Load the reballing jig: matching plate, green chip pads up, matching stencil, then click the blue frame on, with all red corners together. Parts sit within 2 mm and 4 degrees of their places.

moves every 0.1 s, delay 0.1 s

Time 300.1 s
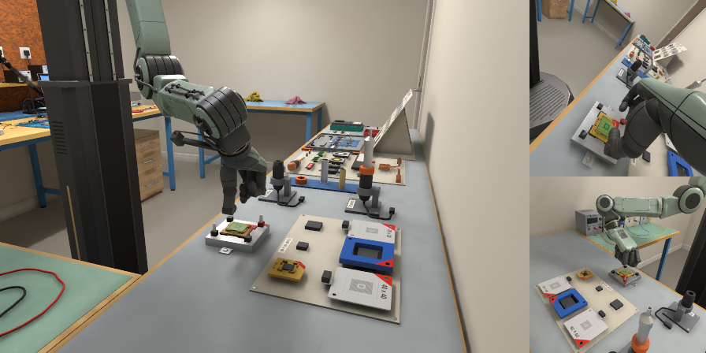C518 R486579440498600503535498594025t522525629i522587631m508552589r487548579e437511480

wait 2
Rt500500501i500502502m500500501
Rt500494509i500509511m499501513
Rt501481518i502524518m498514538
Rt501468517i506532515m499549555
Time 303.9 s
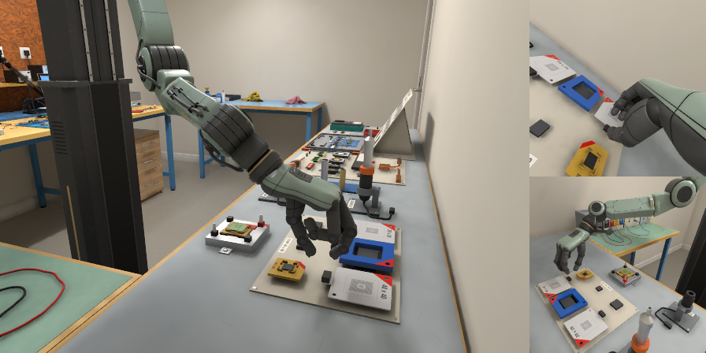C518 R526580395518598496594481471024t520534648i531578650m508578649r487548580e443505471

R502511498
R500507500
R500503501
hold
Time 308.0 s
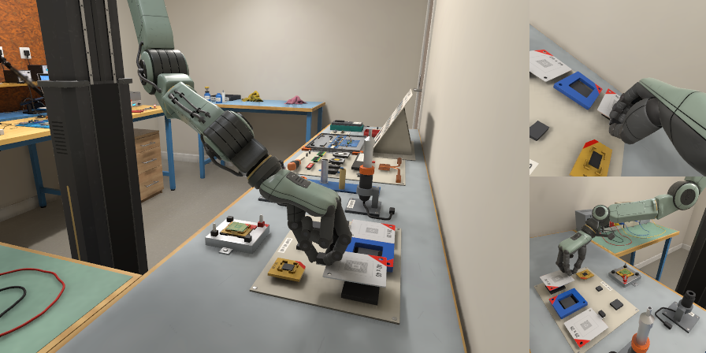C518 R524582396519598493592480465009t519541648i531569650m508570649r487551568e441508475

R471487527
R466490531
R462495534501500500500
R460499536
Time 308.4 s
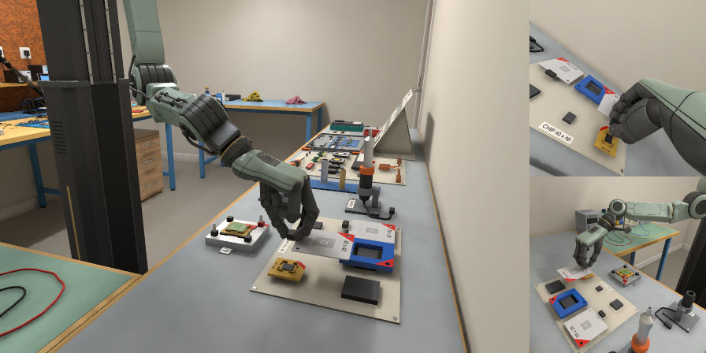C518 R511576408519598492591480465009t519541648i531569650m508570650r487551568e430516491

R459501538501500499500
R459501538501501499500
R459501538
R460501537
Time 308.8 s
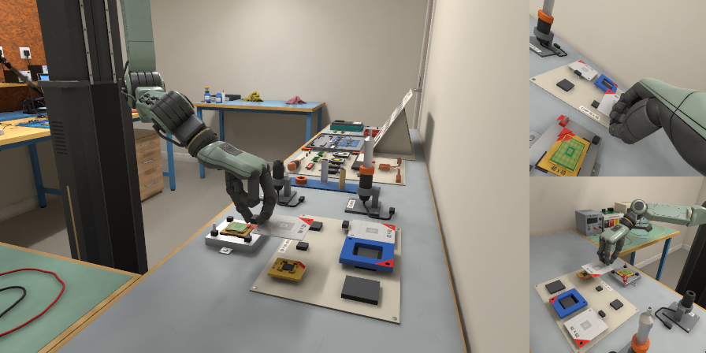C518 R493576425520598492591479463009t519541648i531569650m508570650r487551568e418521511

R460502536
R462503534
R468506529501501500500
R476508522
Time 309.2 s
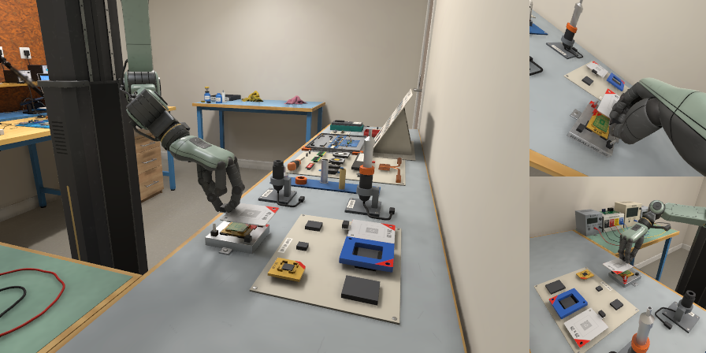C518 R477576441520598493590479463009t519541648i531569650m508570650r487551568e410520531

R486508513
R494507506
hold
hold
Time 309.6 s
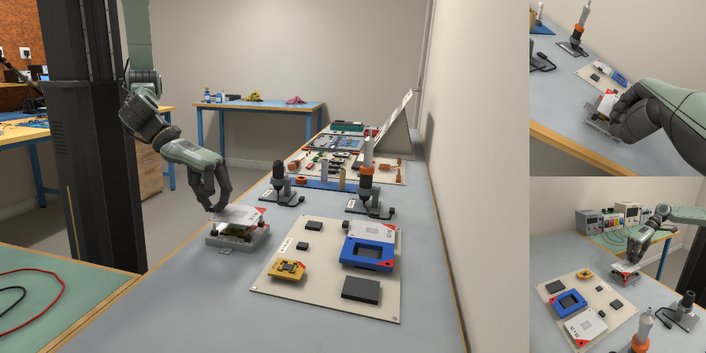C518 R471579446520598493590479462009t519541648i531569650m508570650r487551568e409518539

R500500500
hold
hold
R500500500500500501500
R501500500500500503500
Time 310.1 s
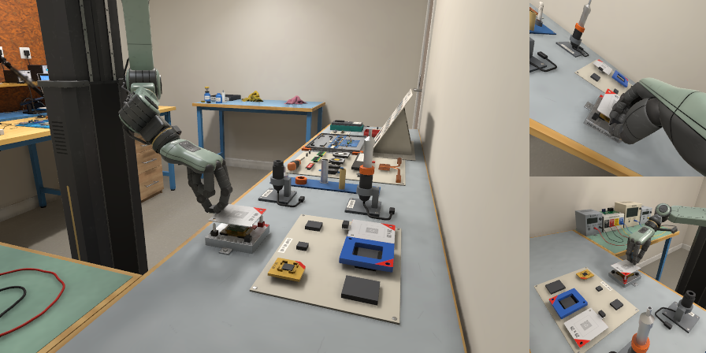C518 R471580446519598493590479462009t519541648i531569650m508570650r487551568e409518539

R501501500501500503500
R501502500
R500504499
R500504499
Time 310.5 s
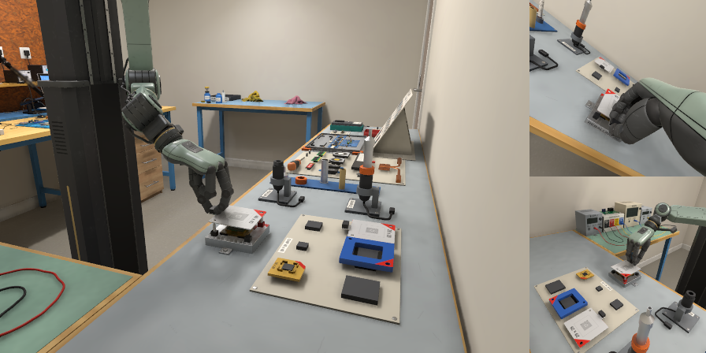C518 R472580446516598494591483462009t519541648i531569650m508570650r487551568e409519538

R499504500
R499504500
R500504500499500499500
R500503500
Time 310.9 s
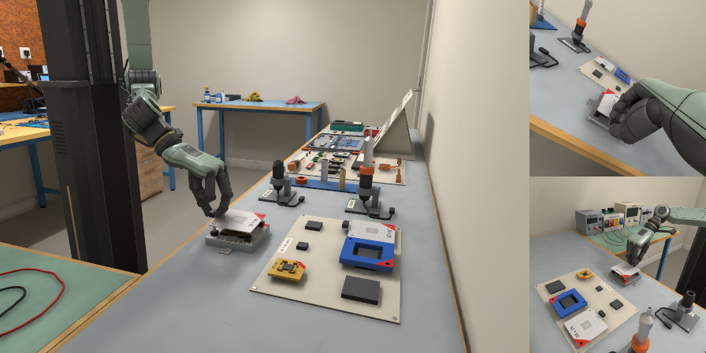C518 R471582446516598494591483462009t519541648i531569650m508570650r487551568e409519538

R500502500500500499500
hold
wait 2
R500501501
R500503501
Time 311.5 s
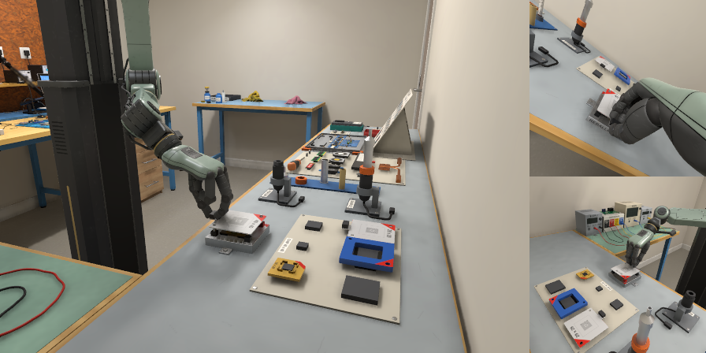C518 R471583446518598494591481462009t519541648i531569650m508570650r487551568e409519538

R500505500
R500506500
R499504500
R500502500t502511497i499493498m500496498
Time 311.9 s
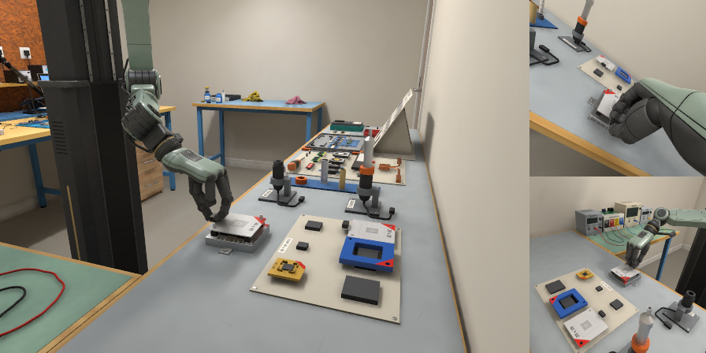C518 R471585446518598494591481462009t519541648i531569650m508570650r487551568e409519538

R500501500t501504499i500498499m500498499
R500500500500499499500t500499500i500501500m500501500
hold
R500499500500500500500t500499500i500501500m500501500
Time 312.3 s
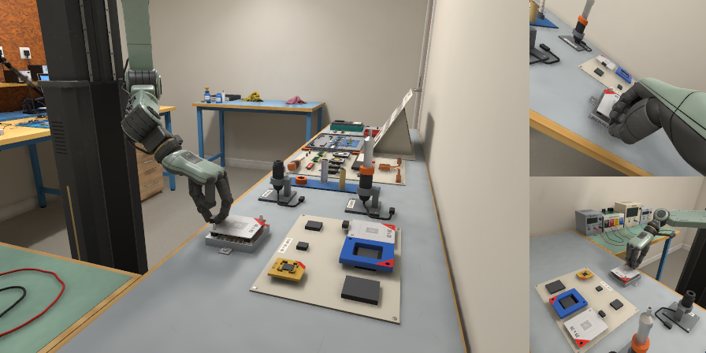C518 R471586446518598494591481463011t519540649i531570650m508571650r487551568e409519537

R500496500i500501500m500501500
R500492500t500497500i500503500m500503500
R501488500t500496500i500504500m500504500
R503485500t500497500i500504500r500499502
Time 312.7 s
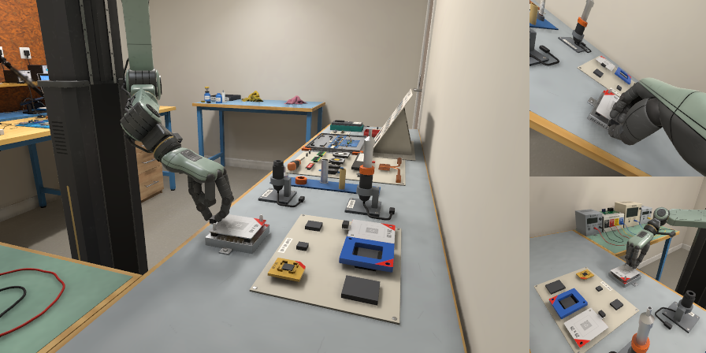C518 R471584446518598494591481463015t519538649i531571650m508573650r487551568e409519538

R510486497500500501500t501499500i500503500r500499506
R519489493r500497508
R532493489501500502500r500498508
R543498486501500503500r500499506
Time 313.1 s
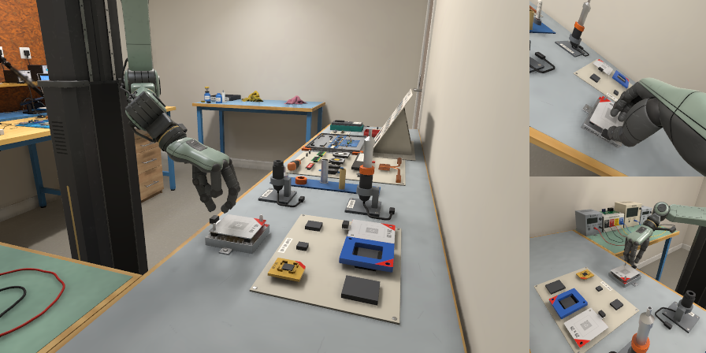C518 R476578444517598494591482463021t519536649i531576650m508576650r487550573e409519535

R550499483501499503500r500500504
R553499482501499503500
R554499482501500503500
R554500482501500502500
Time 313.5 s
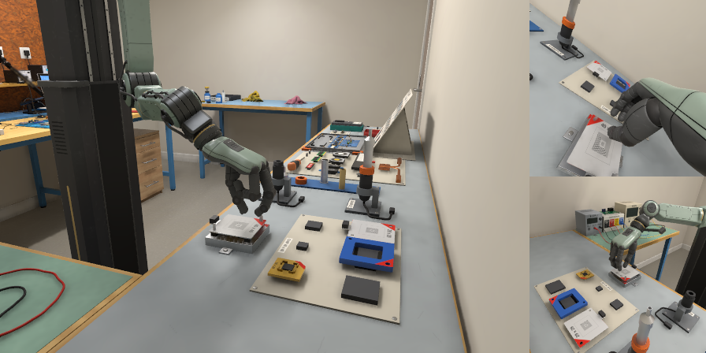C518 R496578437512599496592488463021t519536649i531576650m508576650r487548579e414521519

R553500482501499502500
R553499482501499503500
R554499482501500503500
R554500482500500502500
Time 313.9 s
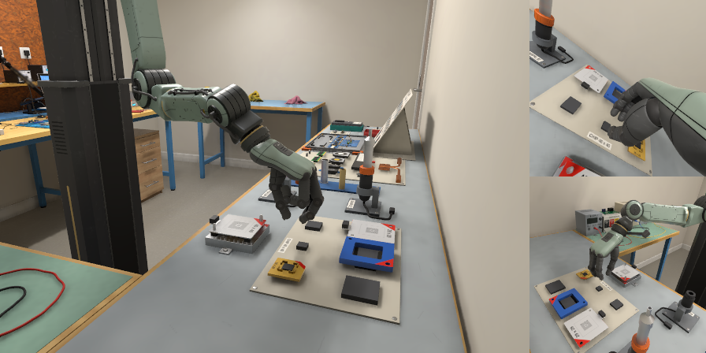C518 R517578430508600498593492464021t519536649i531576650m508576650r487548579e429518501

R550501484500499502500
R546503485501499503500
R539506486
R532510488500500501500
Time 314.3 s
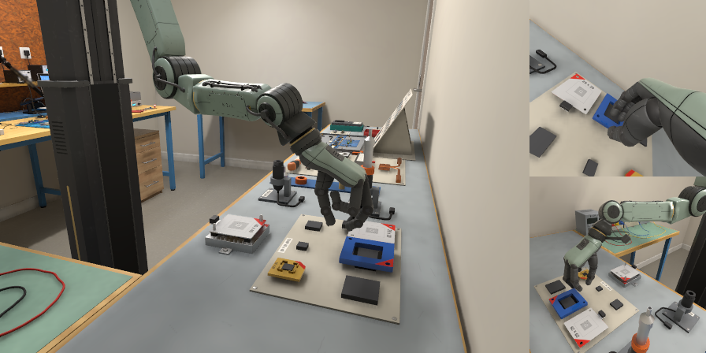C518 R542579421502600500593498464021t519536649i531576650m508576650r487548579e449510486

R523512492500500501500
R514510495
R506508497
hold
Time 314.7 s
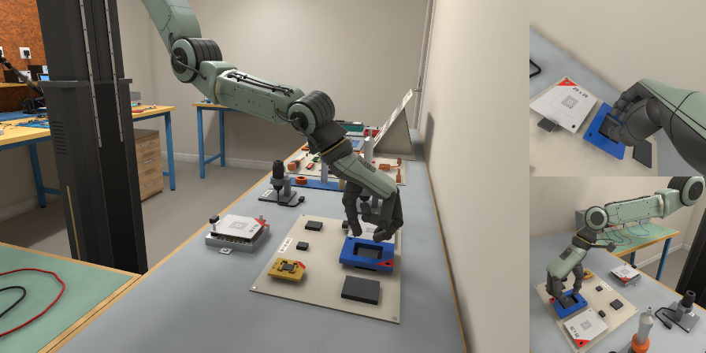C518 R553583417500600501593500465021t519536649i531576650m508576650r487548579e461501477

hold
hold
R499501500
hold
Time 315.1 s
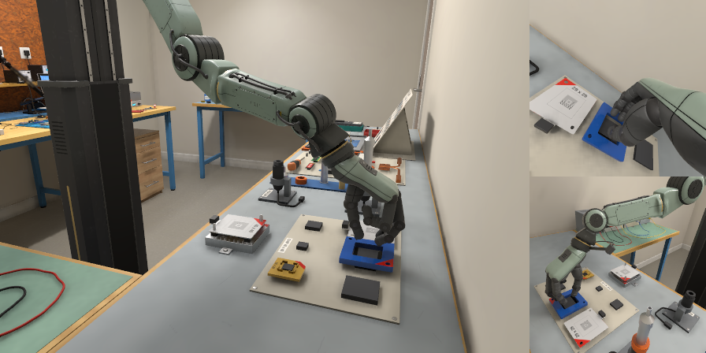C518 R553584417500600500593500464021t519536649i531576650m508576650r487548579e461500477

hold
Rt500497501i500505501m500502500r500500501
Rt499484503i500520503m500513502r500498511
Rt500467502i498536502m499527503r498509541
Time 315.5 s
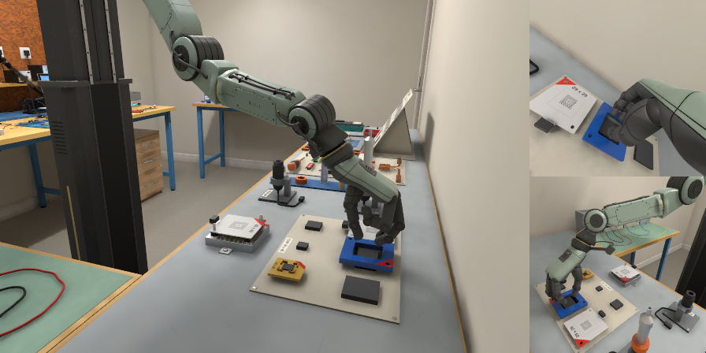C518 R553584417500600500593500464025t519534649i531579651m508577650r487548580e461500477

Rt500459498i497539498m498541500r497540561
Rt501467496i496529496m497532499r496572552
Rm498523497r497568525
Rr501535504
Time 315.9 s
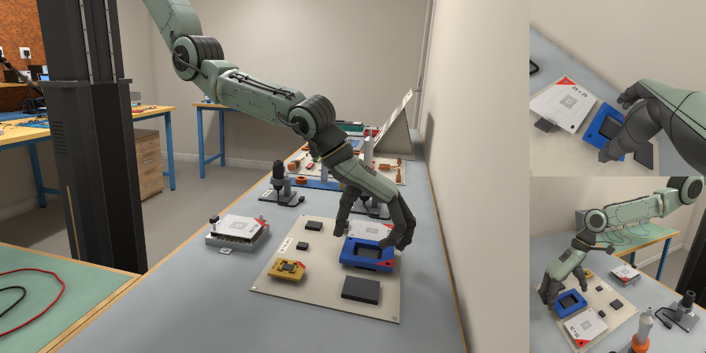C518 R553584417500600500593500464110t519491649i528622650m506618651r483599647e461500477

Rr501516498
Rt500499500
Rm500501500
hold
